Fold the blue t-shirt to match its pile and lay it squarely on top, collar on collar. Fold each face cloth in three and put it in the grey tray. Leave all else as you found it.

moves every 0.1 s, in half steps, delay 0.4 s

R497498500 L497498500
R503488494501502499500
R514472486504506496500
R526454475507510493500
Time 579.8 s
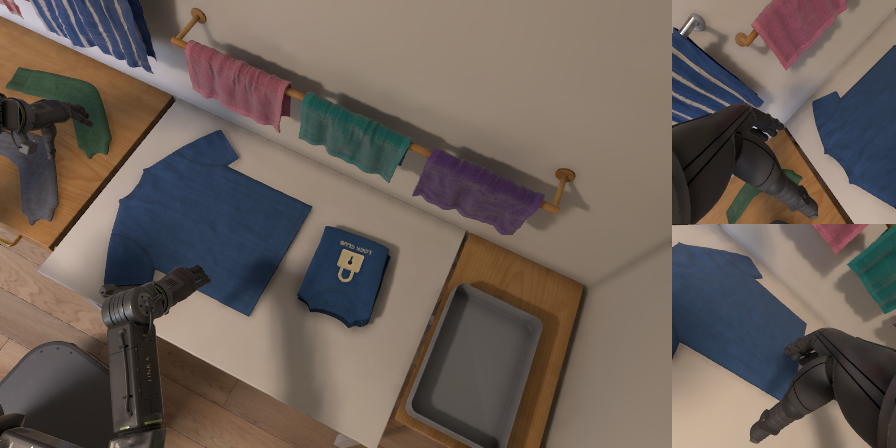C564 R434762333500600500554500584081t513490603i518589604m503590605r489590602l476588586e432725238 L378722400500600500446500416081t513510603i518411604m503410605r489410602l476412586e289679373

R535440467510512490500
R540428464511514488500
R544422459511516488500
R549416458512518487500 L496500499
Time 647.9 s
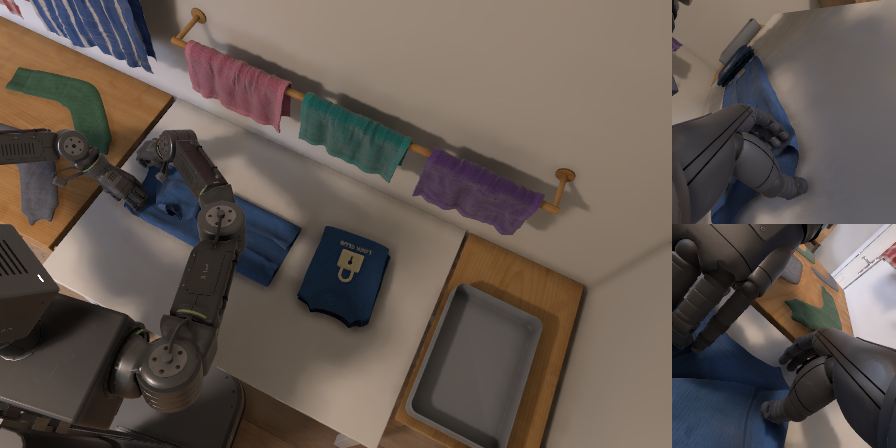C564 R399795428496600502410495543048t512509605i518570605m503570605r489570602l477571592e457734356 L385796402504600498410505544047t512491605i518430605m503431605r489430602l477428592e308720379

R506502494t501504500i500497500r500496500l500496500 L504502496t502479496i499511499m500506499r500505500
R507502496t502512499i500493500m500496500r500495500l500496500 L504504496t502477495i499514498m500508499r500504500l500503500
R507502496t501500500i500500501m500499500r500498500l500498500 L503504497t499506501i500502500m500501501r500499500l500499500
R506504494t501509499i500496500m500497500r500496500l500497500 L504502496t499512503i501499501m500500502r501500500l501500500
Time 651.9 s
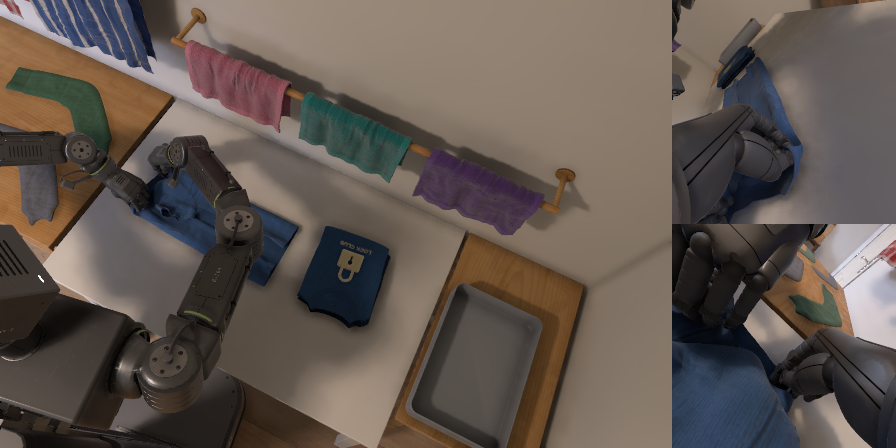C564 R405796425496600503410495544000t511548601i518540604m503543605r489539602l477540592e466734354 L390795399504600498410504544000t515460601i517449605m503455604r490456602l477455592e311720380

R499492499t501487503i499504501m500504499r500505500l500504500 Lt501480488r500501500l500501500
R497486500t501481504i499510501m500509500r500507500l500504500
R497480500t501482505i499507501m500505501r500504500l501503500 Lm500505498
R497480500t501477505i500511501m500509501r500507500l501508499
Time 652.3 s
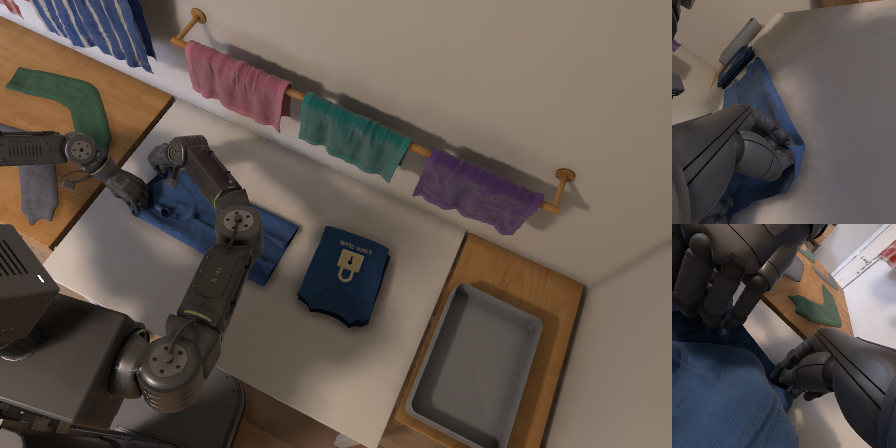C564 R405796425496600503410495544000t512548602i519542605m503542606r489539602l476542592e466734354 L390795400504600498410504544000t516460601i520449605m504455604r490456602l477455592e311720380

R497480500t501480506i500508502m500506502r500503500l500504499
R497484500500502503500t501475507i501514503m500509502r500507500l500506500 Lt501480488
R496486502t501479507i500512503m500507502r500503500l500503500
R496488502t501474507i501517503m500509502r500507500l500507500
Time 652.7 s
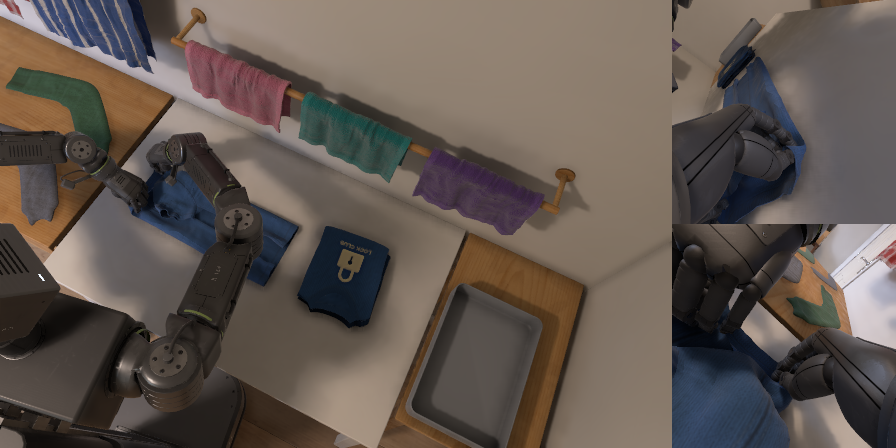C564 R405794425496600502410495544000t511547598i518542603m503545603r489549602l477550592e466733354 L390795400504600498410504544000t516460601i522450605m503456603r490457602l477456592e311720380

R496486502t501491502i499505501m501503501r500501500l500501500
R497488500t501492500i500506500m501507500r500505500l500505500
R497488500t500497500i500502500m500503500r500501500l500502500
R496488499501500501500t500492500i500507500m500508500r500507500l500507500
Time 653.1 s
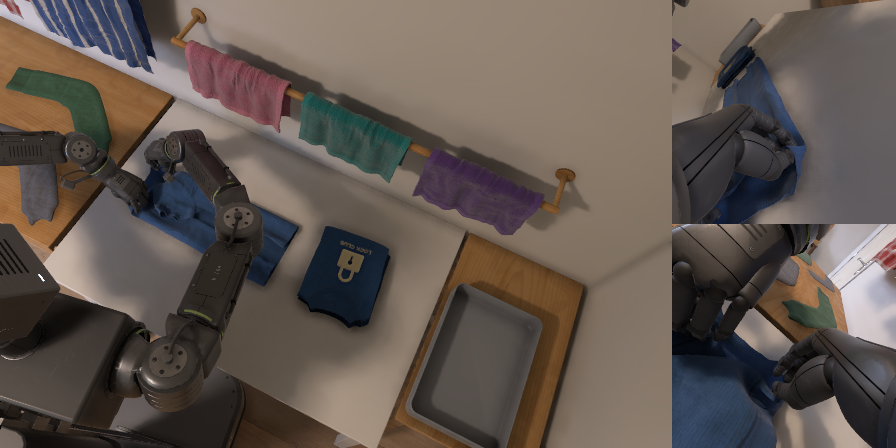C564 R404791426495600502411494544011t512529604i518552605m503553605r489555602l477556592e466732354 L390795400504600498410504544000t516459601i522450605m503457603r490457602l477456592e311720380

R494488500t500497500i500502500m500503500r500502500l500502500
R494488500t500493500i500507500m500507500r500507500l500507500
R496488502t500497500i500502500m500502500r500503500l500502500
R496488502t500492500i500507500m500507500r500507500l500507500
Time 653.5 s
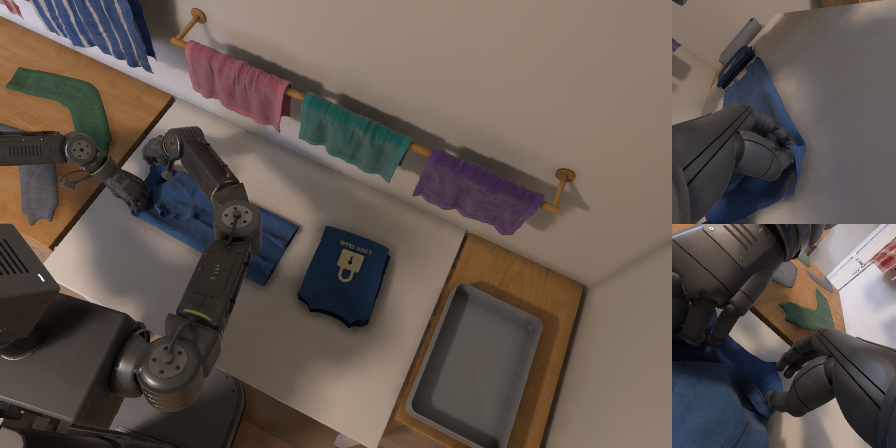C564 R403789426495600502411494544026t513520604i518559605m503559605r489559602l477561592e465731355 L390795400504600498410504544000t516459601i522450605m503457603r490457602l477456592e311720380

R497490500r500505500
R499492499
hold
hold
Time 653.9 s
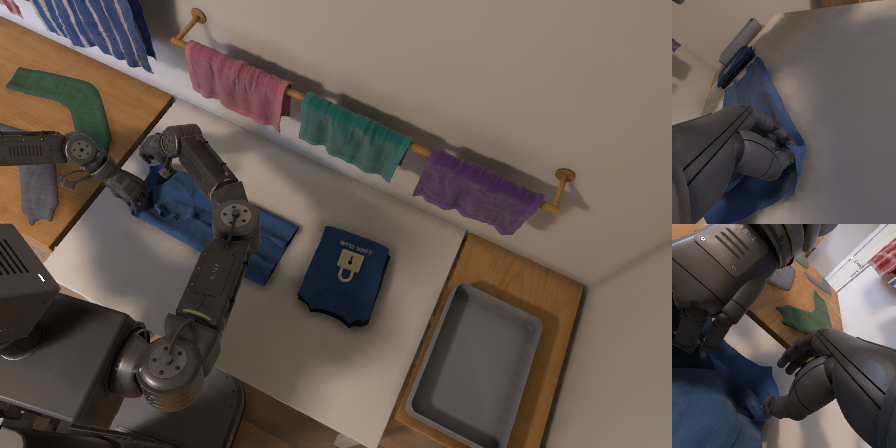C564 R402787427494600503411493544038t512514605i518565606m503565605r489565602l477567592e464731355 L390795400504600498410504544000t516459601i522450605m503457603r490457602l477456592e311720380

hold
hold
hold
hold
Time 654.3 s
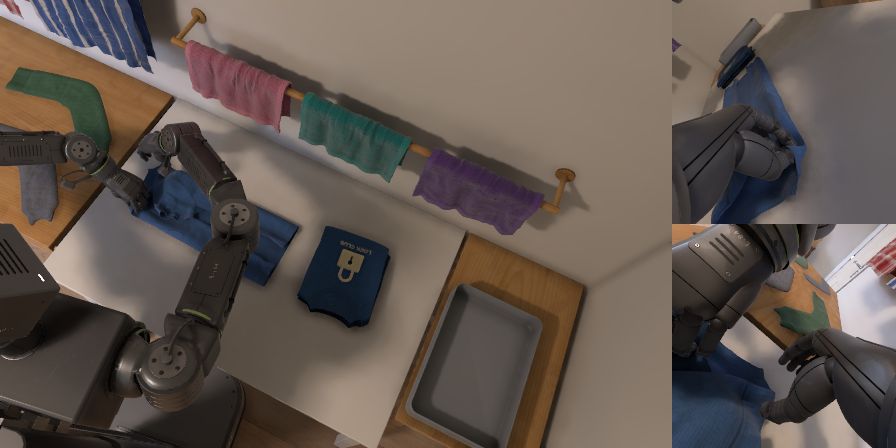C564 R402786427494600503411493544048t512509604i518569605m503570605r489570602l477571592e464730355 L390795400504600498410504544000t516459601i522450605m503457603r490457602l477456592e311720380

R503502494501500501500i500501500m500501500r500501500l500501500
R504504493
R505508491502500504500
R505508489
R507510487t500499500i500501500m500501500r500501500l500501500
R507510487501500501500
R507510490503498503500
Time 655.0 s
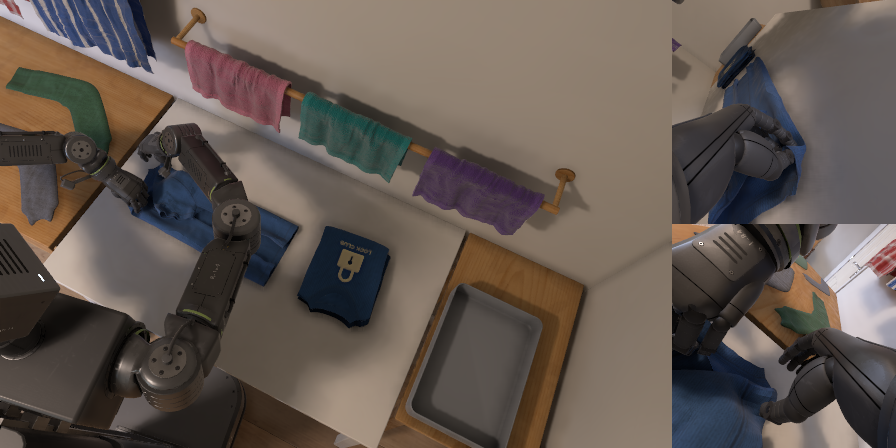C564 R402787427494600503411493544049t512509604i518570605m503570605r489570602l476572592e465730355 L390795400504600498410504544000t516459601i522450605m503457603r490457602l477456592e311720380

R507508490
R505508489502500504500
R505510491
R503512494
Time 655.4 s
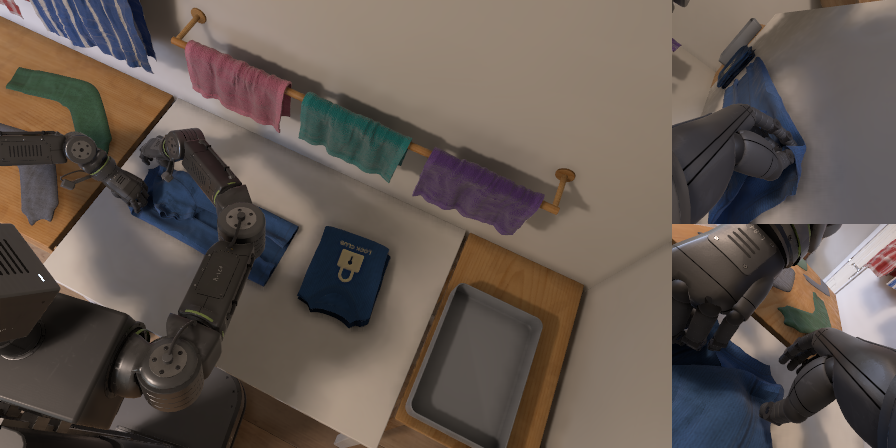C564 R403789425492600504411491544050t512508604i518571605m503571605r489571602l476573592e467732354 L390795400504600498410504544000t516459601i522450605m503457603r490457602l477456592e311720380

R500510497
R500510497
R500510497
R501510499
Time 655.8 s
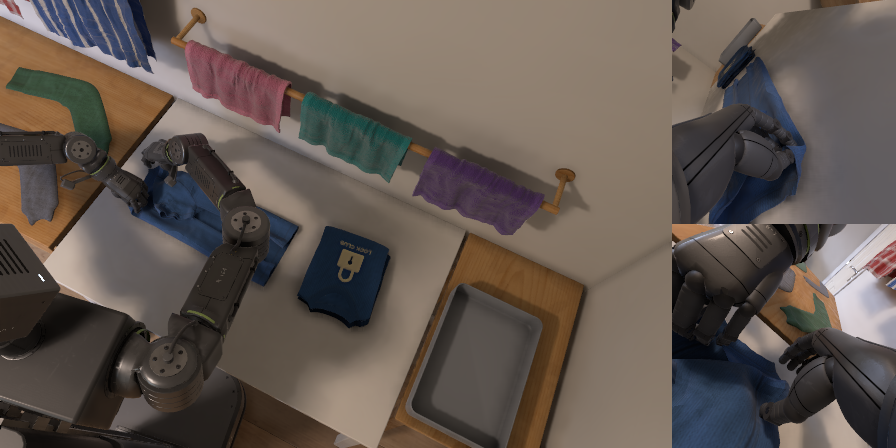C564 R404791424490599505411489544051t512508604i518571605m503571605r489571602l476574592e469734353 L390795400504600498410504544000t516459601i522450605m503457603r490457602l477456592e311720380

R501510499
R501510496
R501508496
hold
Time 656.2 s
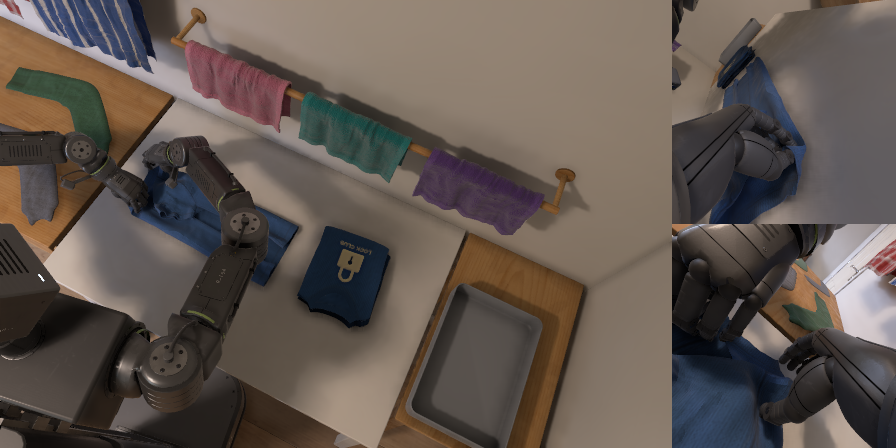C564 R404793424490599505411489544051t512508604i518571605m503571605r489571602l476574592e468735353 L390795400504600498410504544000t516459601i522450605m503457603r490457602l477456592e311720380

hold
hold
Rt501500500
hold
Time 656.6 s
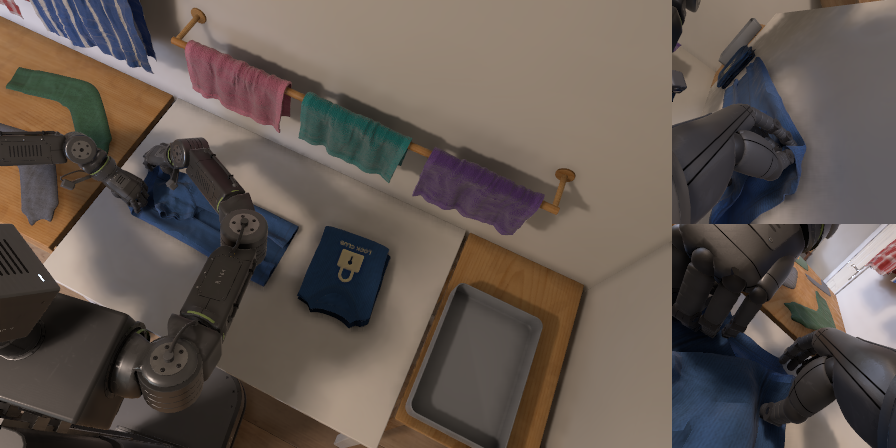C564 R404794424490599505411489544051t512508604i518571605m503571605r489571602l476574592e468736352 L390795400504600498410504544000t516459601i522450605m503457603r490457602l477456592e311720380

R500504497
Rt501499500
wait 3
Rt502500501
R501506499
hold
R501506496t501502500i500499500r500496500l501496500
R501504496t500509500i499496500m500498500r500495500l501494500
Rt500502500i500499500r500499500l500499500
Rt501508500i500496500m500497500r500496500l500497500
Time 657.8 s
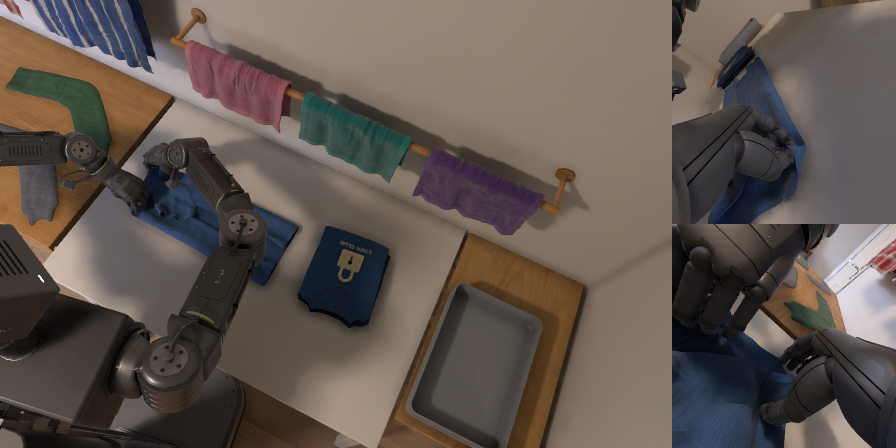C564 R404794424490599505411489544051t513507605i518571605m503571605r489571602l476574592e467736353 L390795400504600498410504544000t516459601i522450605m503457603r490457602l477456592e311720380

Rt501516498i500492499m500495500r500496500l500496500
R501506496t502521496i500489498m500494499
Rt502519496i500489498m500492499r500495500l500495500
R503502497t501508498i500494499m500493499r500493500l500493500
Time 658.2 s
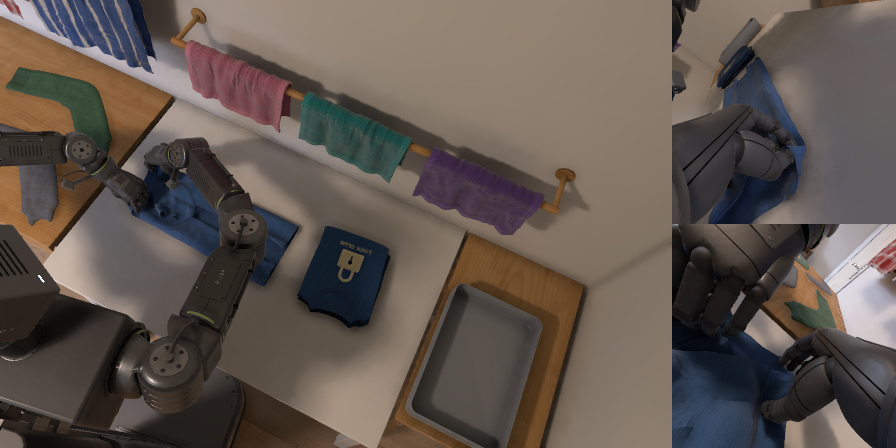C564 R404794424491599505411490544047t512510605i518569606m503570605r489568602l477570592e467736353 L390795400504600498410504544000t516459601i522450605m503457603r490457602l477456592e311720380

R503500497t500499501i500498501m500495500r500492500l500493500
Rt499496502r500494500l500494500
R501502496t499495502r500495500l500496500
R501504496m500499500r500496500l500497500
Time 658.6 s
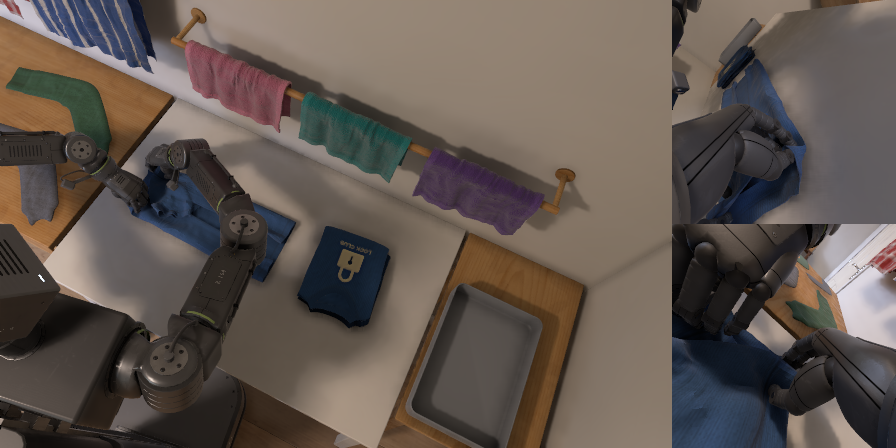C564 R404795424490599505411489544018t514529602i518557604m503562604r489562602l477563592e468737352 L390795400504600498410504544000t516459601i522450605m503457603r490457602l477456592e311720380

Rt499496501l500497500
R501506499t499495501
Rm500499501
hold
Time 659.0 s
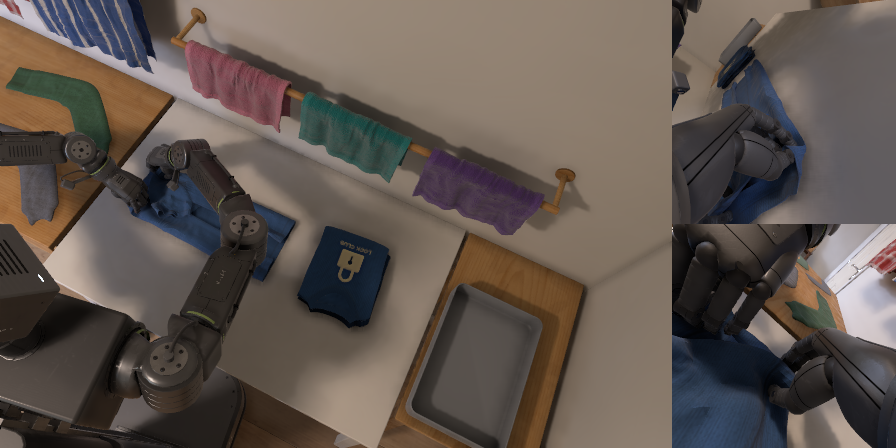C564 R404795424490599505411489544017t513527603i518556605m503558604r489555602l477556592e468737352 L390795400504600498410504544000t516459601i522450605m503457603r490457602l477456592e311720380

R503504497t499494502i500501501m500500501l500501500 Li495519492
Rt499492502i500503501m500503500r500504500l500505500
R504504496t499489502i500506500m500506500r500509500l500509500
Rt499488502i500507500m500506500r500511500l500511500 Lr500501500l500501500
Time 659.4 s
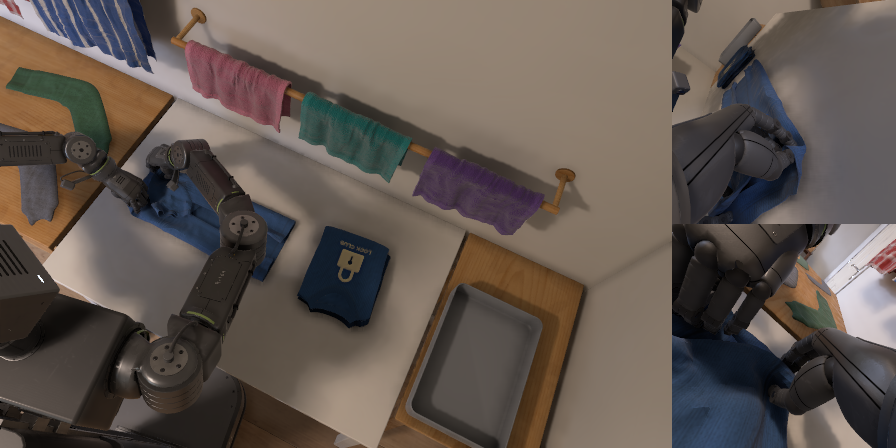C564 R404795424490599505411489544017t513527603i518556605m503557605r489553602l477554592e467737352 L390795399504600498410504544000t516459601i522450605m503457603r490457602l477456592e311720380

Rt499486502 Lt501480488i493517493m501504498
Rt500485501m500502500
Rt500485501
Rt500485501 Lt501479488m500505497
Rt500485501
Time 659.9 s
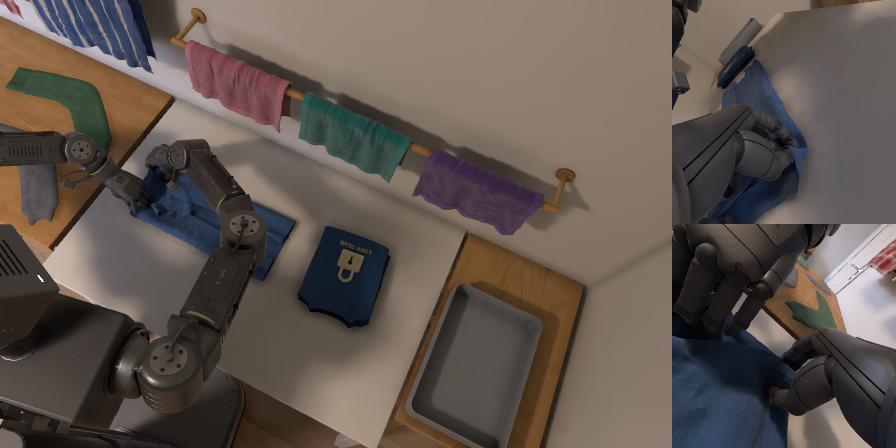C564 R404795424490599505411489544023t513525603i518560605m503561605r489559602l477560592e468737352 L390795400504600498410504544000t516459601i524451605m503457603r490457602l477456592e311720380

Rt500486501
Rt500494501i500499500m500499500r501498500l500499500 Ll500501500
R506506497t500500501i500498500r501495500l500498500 Lr500501500
Rt500507499i500495499m500498499r500494500l500494500 Lm500506497
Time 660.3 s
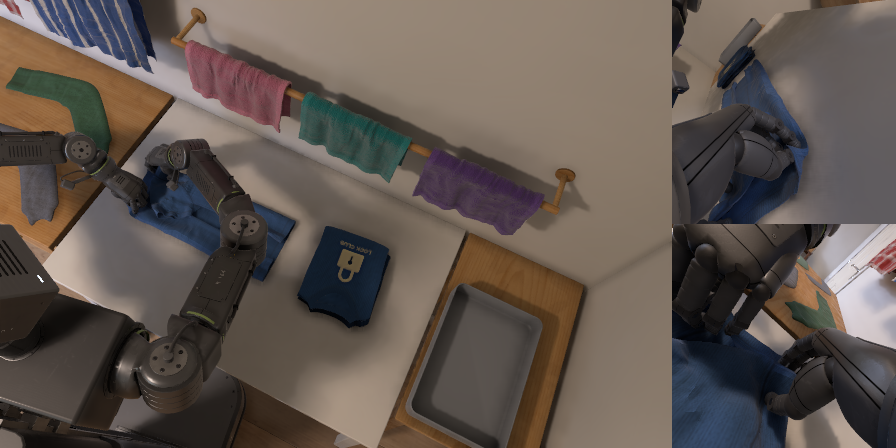C564 R404795424490599505411489544033t513518603i518564606m503564605r489565602l477566592e468737352 L390795400504600498410504544000t516459601i526452605m504457604r490458602l477457592e311720380

Rt501512498i500493499m500496499r500495500 Li491517493
Rt501517496i500491498m500495499l500496500
R501504496t501514497i500492498m500495499r500497500l500497500 Lt501479487
Rt501511497i500493498m500495499r500496500l500496500 Lt501478487
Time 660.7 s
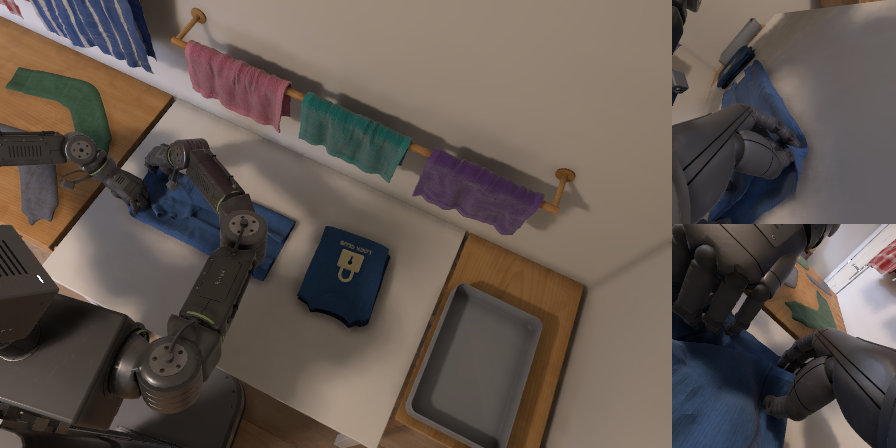C564 R404795424490599505411489544034t513516604i518563606m503564605r490563602l477565592e468737352 L390795400504600498410504544000t516459601i526452605m504457604r490458603l477457592e311720380

R503502497t500504500i500496500m500497500r500496500l500496500
R503502497t500498502i500500501r500496500l500496500
Rt499496502m500499501r500496500l500497500
R501504496t499495502l501497500 Lr500501500l500501500
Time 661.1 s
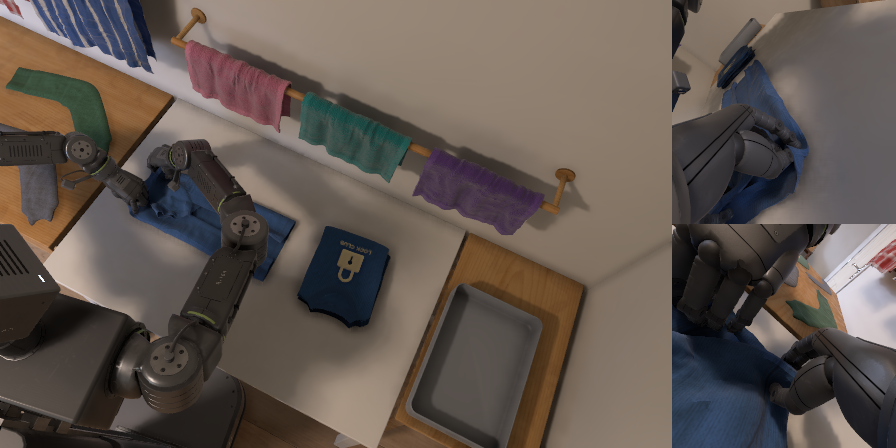C564 R405796424490599505411489544013t514531601i518554604m503559604r490558603l476559592e468737352 L390795400504600498410504544000t516459601i526453606m503457603r490459602l477458592e311720380

R500506497t499495502r500497499
Rt499494502m500499500l500498500
Ri500501501
R503506497t499494502r500499500
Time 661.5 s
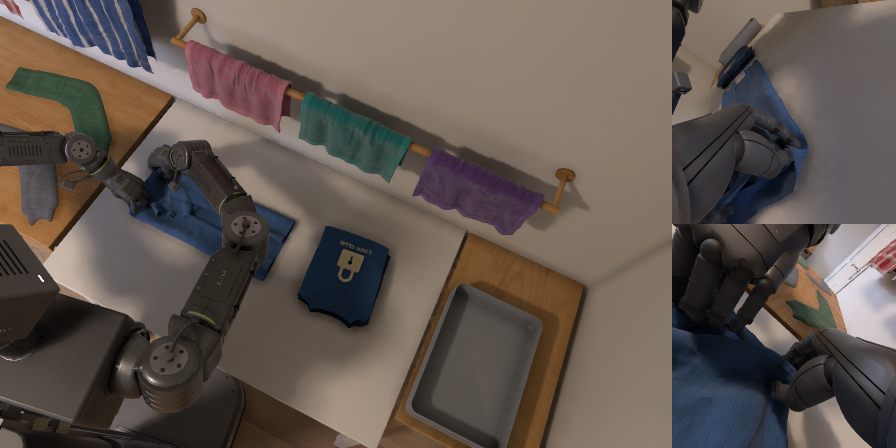C564 R405796424490599505411489544009t514532602i518553604m503556604r489553603l476554592e468737352 L390795400504600498410504544000t516458601i526453606m503457604r490459602l477458592e311720380

Rt499492502i500502501m500501501r500502500l500503500
Rt499491502i500503500m500502500r500505500l500506500
Rt499490502i500504500m500502500r500507500l501506500
R504506496t499489502i500504500l500505499
Rt499487502
Rt499491502i500499500m500499500r500499500l500500499
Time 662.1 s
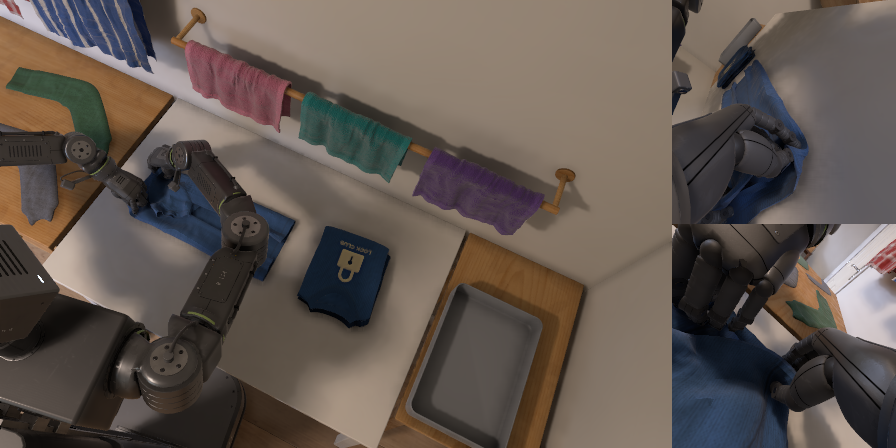C564 R405796424490599505411489544010t513531602i518553605m503556605r489551602l477552592e468737352 L390795400504600498410504544000t516458601i526453606m503457604r490460602l477459592e311720380

Rt500496502i500499500m500499500r500496500l500496500
Rt500503500i500496499m500498499r500495500
R503504497t501509498i500494498m500497499
R503504497t502516494i499490497m500495498l500498500
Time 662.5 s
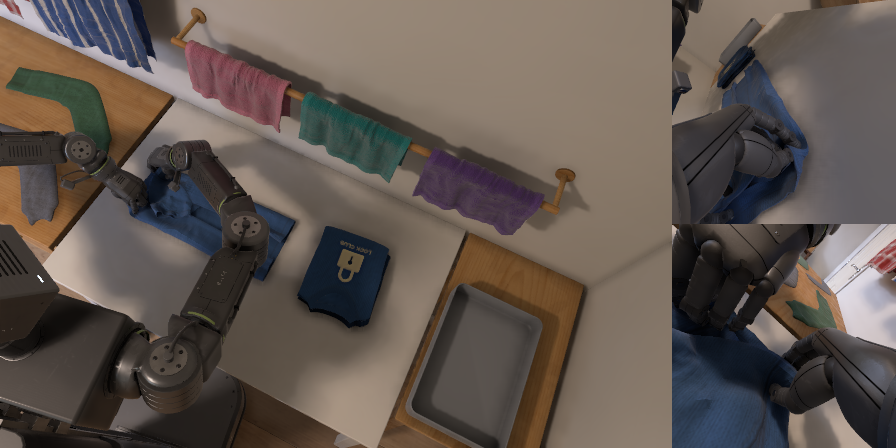C564 R405795424490599505411489544016t513529602i518558605m503558605r489558602l477559591e469737352 L390795400504600498410504544000t516458601i526453606m503457604r490460602l477459592e311720380

Rt502517493i499490497m500495498
R501504496t502518491i499488496m500493498r500498500l500498500
hold
R504504496t502514494i500489497r500497500l500498500
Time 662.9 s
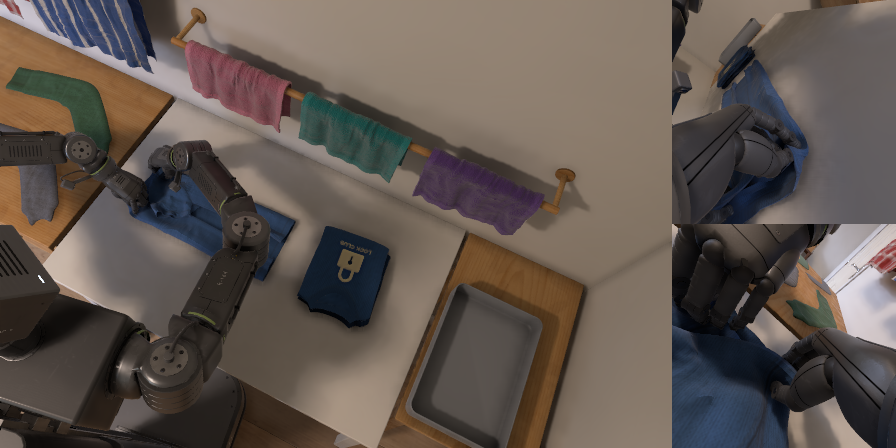C564 R405796424490599505411489544011t513532602i518554604m503556604r489554602l477555591e469737352 L390795399504600498410504544000t516458601i526453606m503457604r490460602l477459592e311720380

Rt502511495
R503506497t502515493i500487496m501494498r500497500l500498500
Rt502514493
R503506494t502517491i499486495m500492498l500498500
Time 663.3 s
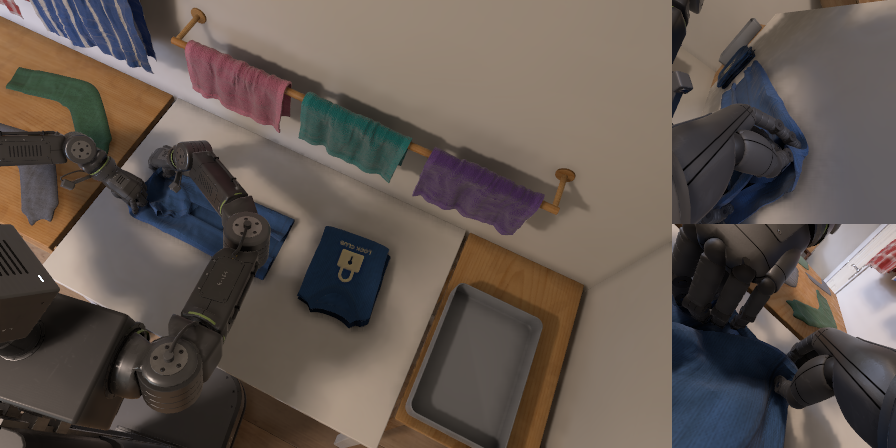C564 R405796424490599505411489544001t513539600i517552604m503553604r489552602l477553591e469737352 L390795400504600498410504544000t516458601i526453606m503457604r490460602l477459592e311720380

Rt503518490i499485495r500498499
R504506496
Rt503519489i500484494m501492497r500498500
R506506497m501492497r500498500l500499500
hold
